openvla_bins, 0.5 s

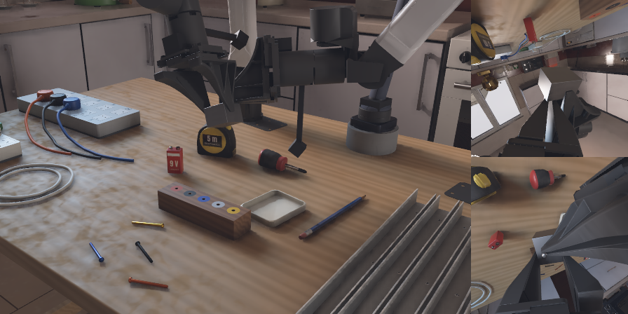R -26 -80 799, 22 98 1, 83 -18 -53, 40. L -15 -95 814, -99 5 10, -10 -3 -99, 3. Camera 377, 0 -92 -39

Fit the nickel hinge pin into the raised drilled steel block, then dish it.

128 128 128 128 128 128 101 133 128 126 128 128 127 61
